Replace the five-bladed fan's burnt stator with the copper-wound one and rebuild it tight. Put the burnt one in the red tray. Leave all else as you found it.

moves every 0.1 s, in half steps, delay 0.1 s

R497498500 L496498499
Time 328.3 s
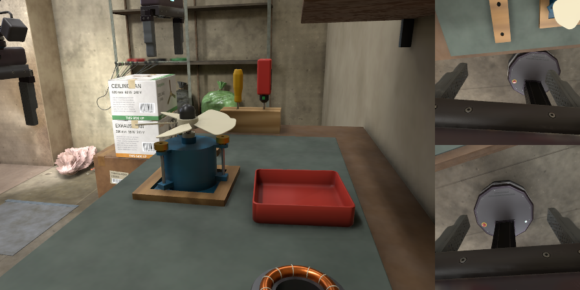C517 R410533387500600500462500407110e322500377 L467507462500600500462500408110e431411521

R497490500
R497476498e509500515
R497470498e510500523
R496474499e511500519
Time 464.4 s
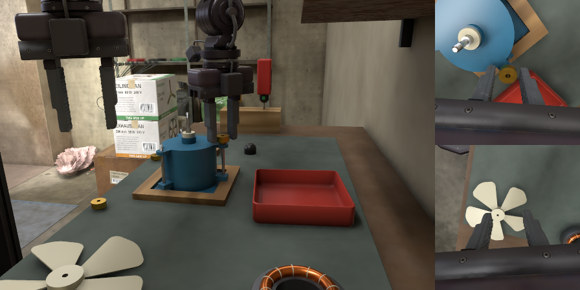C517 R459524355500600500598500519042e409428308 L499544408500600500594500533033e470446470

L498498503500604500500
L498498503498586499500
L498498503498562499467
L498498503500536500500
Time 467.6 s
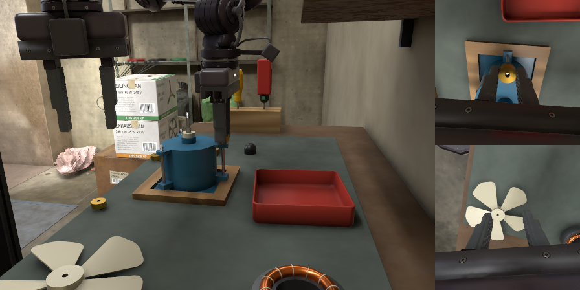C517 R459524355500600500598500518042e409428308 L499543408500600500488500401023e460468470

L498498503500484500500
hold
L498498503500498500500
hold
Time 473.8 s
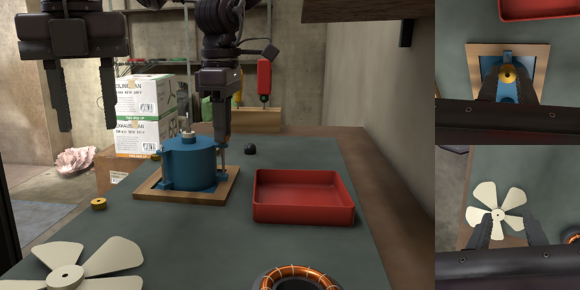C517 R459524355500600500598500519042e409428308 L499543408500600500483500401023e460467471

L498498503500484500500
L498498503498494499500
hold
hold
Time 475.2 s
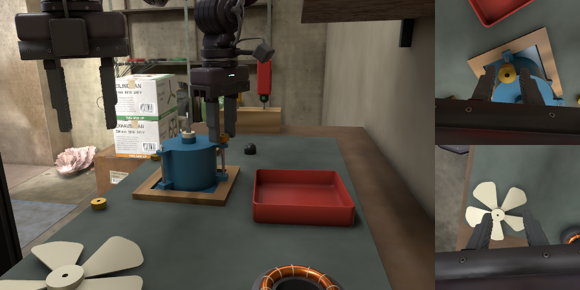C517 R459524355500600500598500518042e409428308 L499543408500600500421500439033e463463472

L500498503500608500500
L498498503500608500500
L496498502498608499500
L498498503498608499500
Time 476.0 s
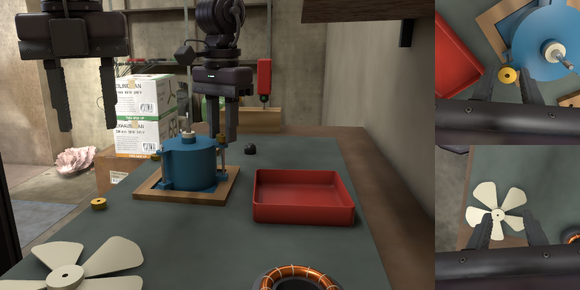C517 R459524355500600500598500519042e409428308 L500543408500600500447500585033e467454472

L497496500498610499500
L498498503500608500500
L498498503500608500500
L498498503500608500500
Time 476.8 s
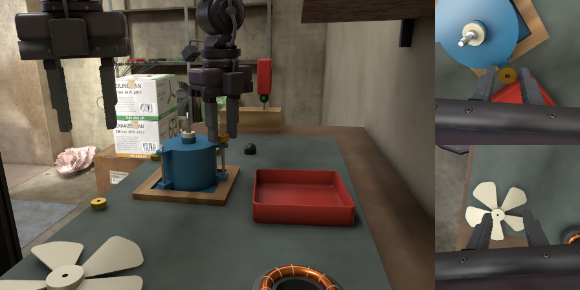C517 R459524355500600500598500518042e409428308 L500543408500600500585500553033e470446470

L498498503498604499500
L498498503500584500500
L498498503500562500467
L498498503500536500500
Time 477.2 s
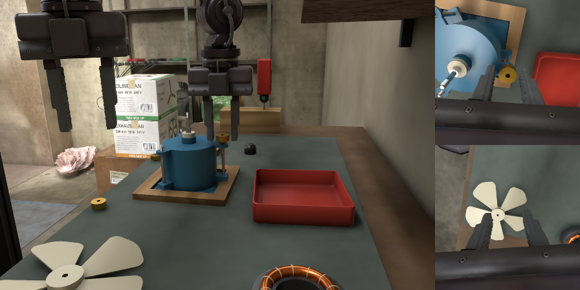C517 R459524355500600500598500518042e409428308 L499543408500600500598500481033e471441469

hold
L498498503500482500500
L498498503500454500500
L498498503500428500500
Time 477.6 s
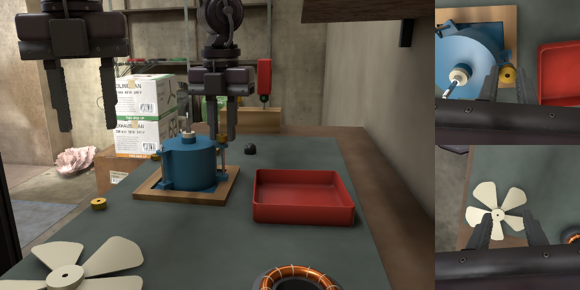C517 R459524355500600500598500518042e409428308 L499543408500600500597500475022e471441469

L498498503500408500500
L498498503500402500500
L498498503500400500500
L498498503500400500500
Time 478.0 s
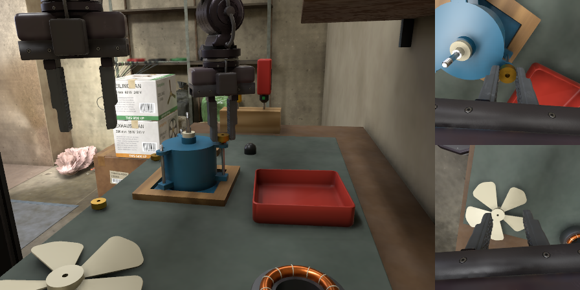C517 R459524355500600500598500519042e409428308 L500543408500600500594500534022e470444470

L498498503500400500500
L498498503500400500500
L498498503499400502500
L496498502498402499500
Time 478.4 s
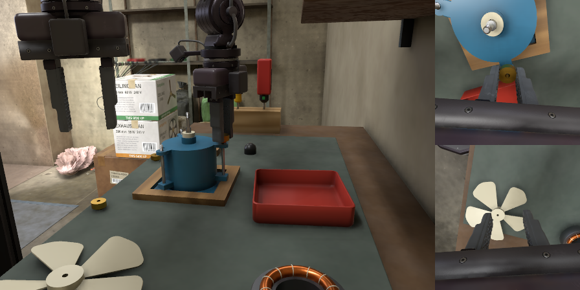C517 R459524355500600500598500518042e409428308 L500543408500600500535500594022e469451471

L496498502500400500500
L496498502499400502500
L496498502500400500500
L496498502500400500500
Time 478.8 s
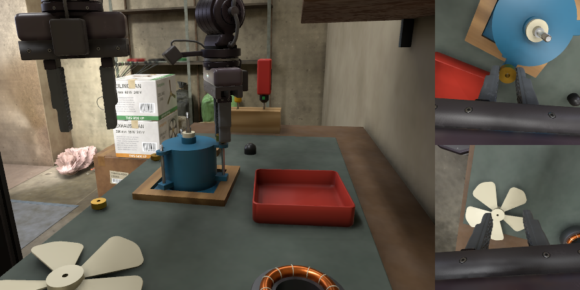C517 R459524355500600500598500518042e409428308 L500543408500600500460500592022e467455471

L496498502497400500500
L496498502497400500500
L496498502500400500500
L496498502500400500500
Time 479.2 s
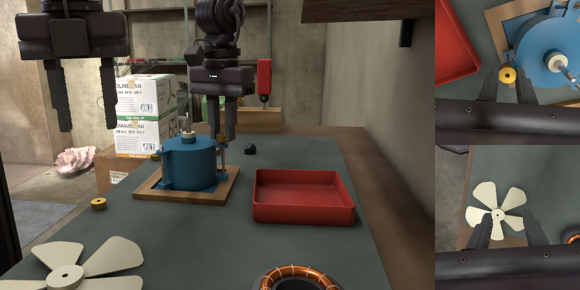C517 R459524355500600500598500518042e409428308 L500543408500600500407500538022e465459472

L496498502500400500500
L496498502500400500500
L498498503498400499500
L498498503498400499500
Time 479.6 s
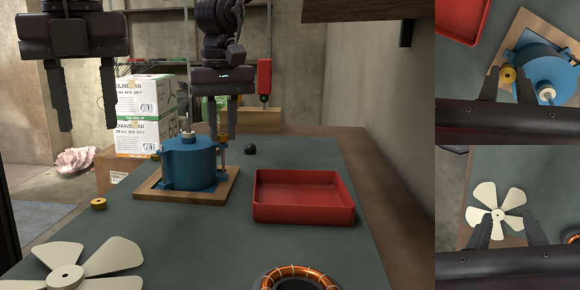C517 R459524355500600500598500519042e409428308 L499543408500600500404500471022e463462471

L498498503500400500500
L498498503500400500500
L498498503498404499500
L498498503498420499500e498502496
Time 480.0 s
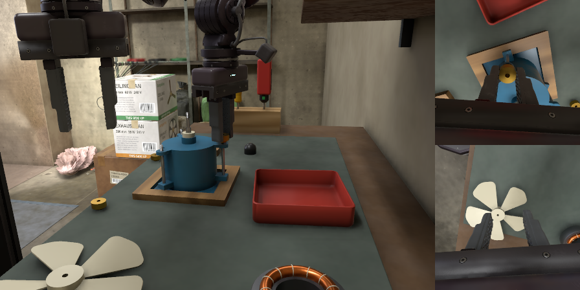C517 R459524355500600500598500518042e409428308 L499543408500600500451500413022e461465471

L498498503500440500500
L499498502499468502500
hold
hold
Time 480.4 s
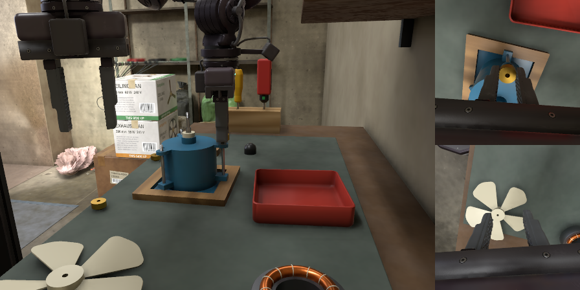C517 R459524355500600500598500518042e409428308 L500543408500600500495500400022e460466471

L498494503e507490498
L498492503e510484497
L498492503e510484497
L498494503e508486496
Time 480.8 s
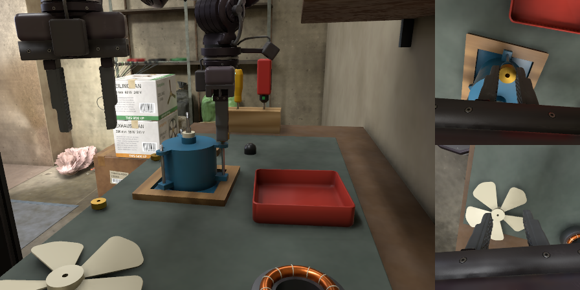C517 R459524355500600500598500518042e409428308 L499543408500600500495500400022e461465471

L496496505500498500500
L498496503
hold
hold
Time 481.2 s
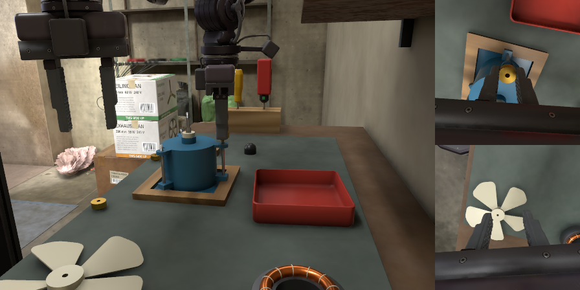C517 R459524355500600500598500518042e409428308 L499542408500600500496500400022e462464472

hold
R507498526 L499482507500502500500e519468505
R519498550 L500468520e531452519
R529498573 L503476548500502500500e525466543
R535498591 L506492573500502500500e516480564
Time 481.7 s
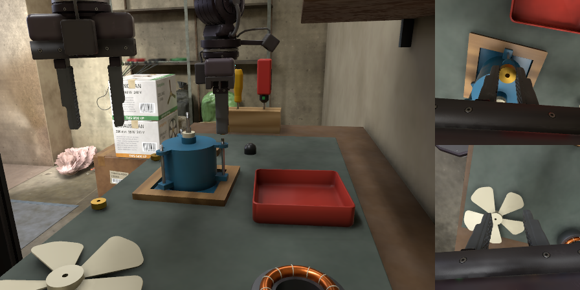C517 R462524362500600500598500518042e418429313 L500538411500600500495500400022e467457478

R536498597 L509506589500502500500e513478571
R537498595 L507514595500504500500e510470574
R536502594e570494576 L507520595e504474572
R534502593e567484583 L506526593500504500500e494490566
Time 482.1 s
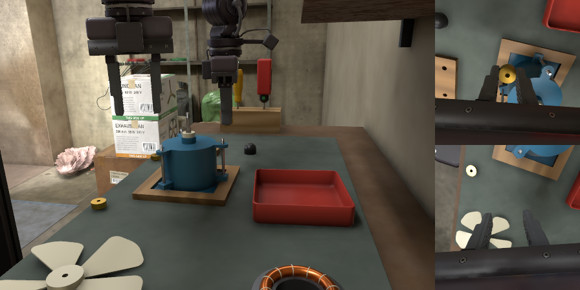C517 R470524380500600500598500518042e431430324 L502540428500600500493500400022e469453491

R537504592e557496586 L506530593
R536506590e547512585 L507530592500502500500
R533510582e537516580 L508532590500504500500
R528514568e529514573 L508534590500504500500
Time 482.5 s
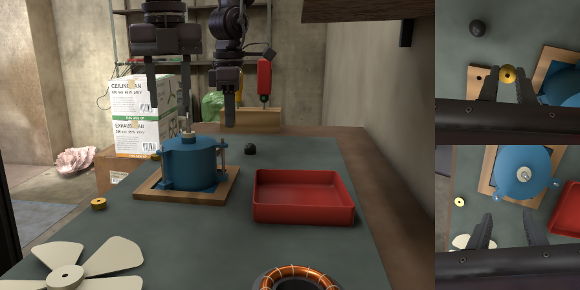C517 R480526403500600500598500518042e445430347 L505547451500600500490500400022e465452510

R515526542 L506538586500502500500
R504536518 L505538581500504500500
R500544503 L505536568
R498548496 L503534551501502498500
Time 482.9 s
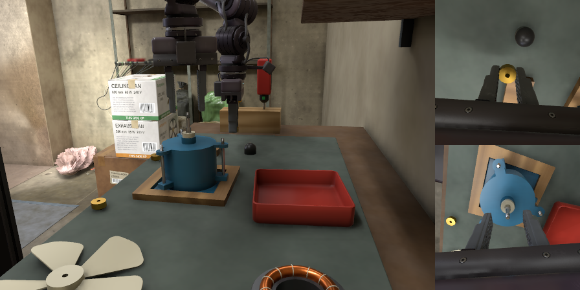C517 R483533412500600499598501518042e448435354 L507556470500600499487499401022e461453519

R498546496 L501534528
R498540499 L499532512
R497530500 L499524502
R497518498501500498460 L497516500500502500515
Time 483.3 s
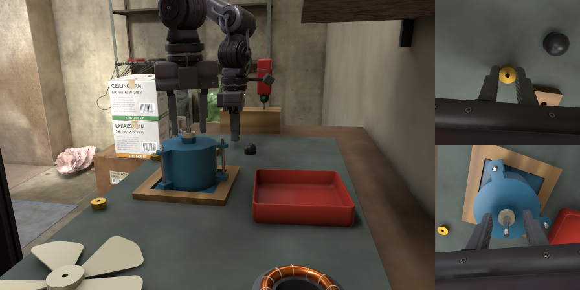C517 R483542412500600500598500518042e447439356 L508563476500600500486500401022e460455519

R497508498501500498460 L497508498
R495502496500500500460
R496500499 L497500498
R497500500500500500468
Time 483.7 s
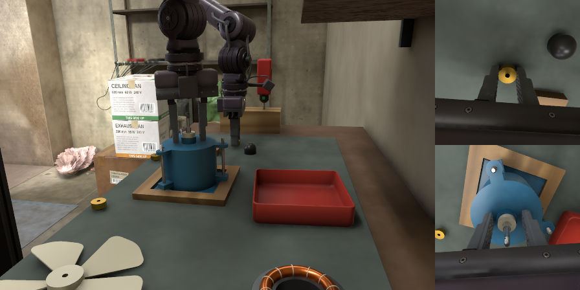C517 R483545412500600500598500518026e447441357 L508566476500600500485500401037e460457518

hold
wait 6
L497498498
L497498495
hold
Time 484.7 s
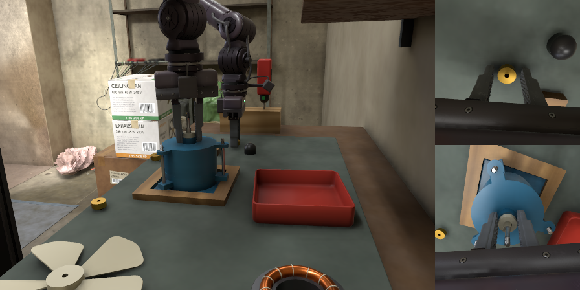C517 R483545412500600500598500519025e447441357 L508566476500600500485500401037e460457517

hold
hold
R498486499
R498470499 L498494499500500500489
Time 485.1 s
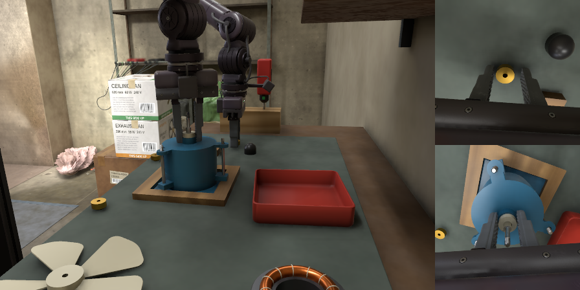C517 R483545412500600500598500519025e447441357 L507566475500600500485499401037e460457517

R498448499 L497472498500502500500
R497432498 L493450492501506498500
R497414498 L485438470501510498500
R497404498e503438490 L476436446500512500500
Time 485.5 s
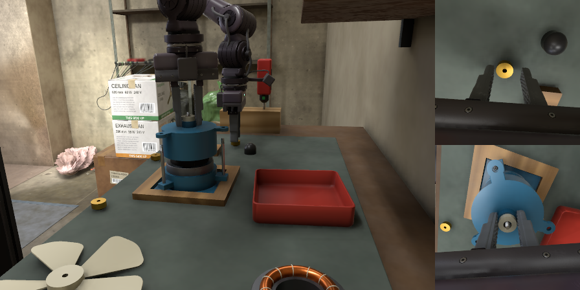C517 R483533412500600500598500518025e447434353 L507559474500600500482500402032e460453520

R497408498e504422498 L473436428500514500500
R497422490 L468440421500516500500
R505448471 L467444416500516500500
R511476447 L465450414502514501500e532474449
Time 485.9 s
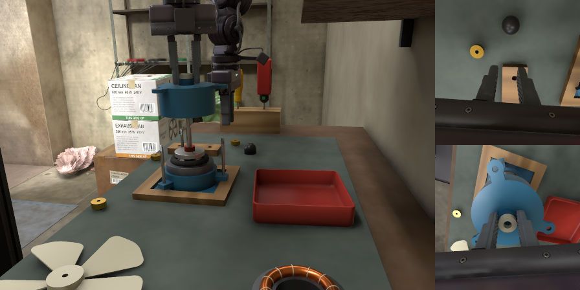C517 R484514410500600500598500518025e447421350 L501545458501600499471500404026e463451516

R516500424 L466452410500514500500e541452441
R520518409 L466454410500514500500e538450436
R523530406 L465456412502514501500e532456431
R522536410 L465458412500516500500e528456423
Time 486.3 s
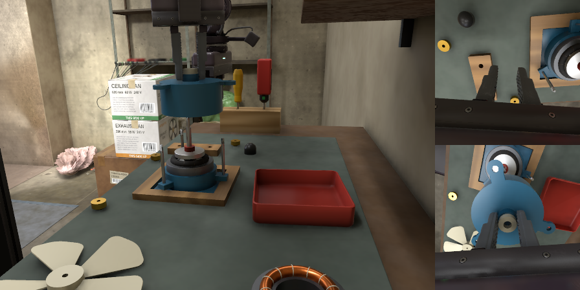C517 R488516393500600500598500518025e442421340 L494535438500600500461500408026e471441502

R519542414 L462464412500516500500e521460418
R520544416 L464468413500514500500e513474419
R520546416 L469478423500512500500e505492425
R519550418 L474492436499510502500e501500437
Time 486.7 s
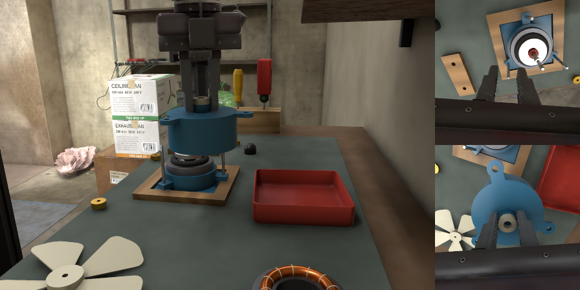C517 R492525376500600500598500518025e439424335 L487528421501600500452500412026e474435489

R519554424 L482514461499508502500
R517560430 L491532483500508500500
R516562441 L494546498500508500500
R511562453 L498550503498508499500
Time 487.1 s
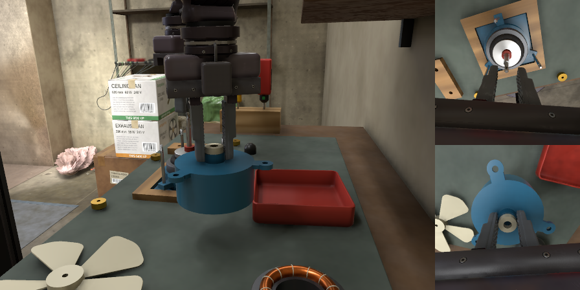C517 R497540356500600500598500518025e438433333 L483532411500600500445500416026e473438479

R505552474 L499548504498506499500
R499540492 L498540503498506499500
R497528500 L496530502
R496518502500500500516 L498518503500502500474
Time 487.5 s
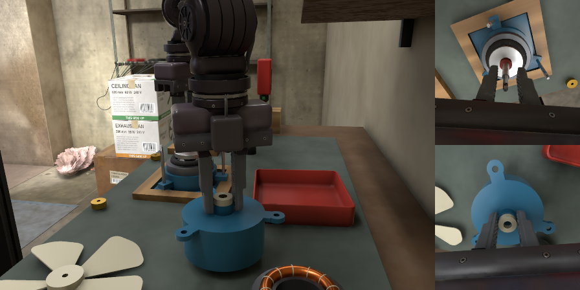C517 R499552351500600500598500518025e439439336 L483543411500600500441500419026e472443477

R498506503 L498508503
R498500503 L499502502
L499500502
hold
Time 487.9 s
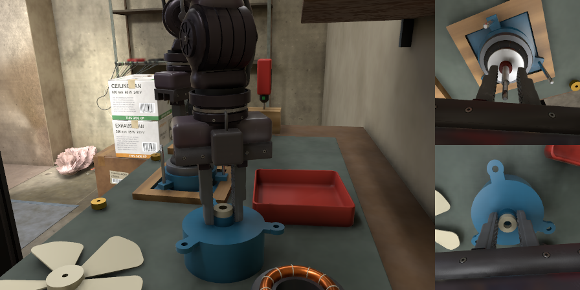C517 R499554351500600501598500519034e439440337 L483545411500600500441500420016e472443477

hold
hold
hold
hold
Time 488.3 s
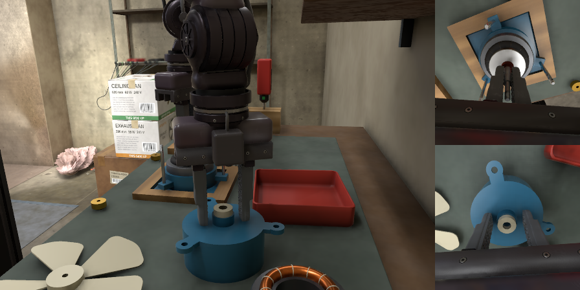C517 R499554351500600500598500519041e439441337 L483545411500600500441501420009e472443477

hold
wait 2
R494498501
hold
hold
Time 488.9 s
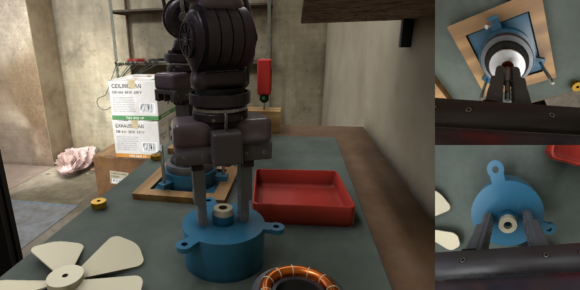C517 R499554351500600500598500518041e439440337 L483545411500600501441501420009e472443477

hold
R497474500 L497480500
R496452505500502500540 L497460500
R492452519504508501540e499472492 L497436500e507466508
R484462536509518502540 L496424505e509458515
